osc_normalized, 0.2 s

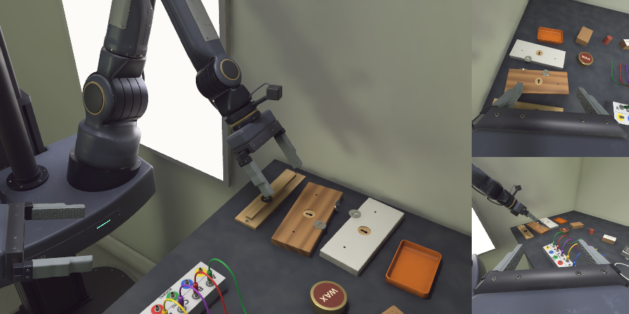R 394 -71 192, 41 88 -24, 91 -41 7, 110. L 440 322 113, 67 11 -74, 23 -97 7, 110. Camera 900 -249 675, -58 57 -58, 70 71 -1

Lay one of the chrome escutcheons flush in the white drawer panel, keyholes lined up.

[0.000, 0.000, 0.000, 0.000, 0.000, 0.000, -1.00, 0.091, -0.064, 0.010, 0.114, -0.013, 0.072, -1.00]
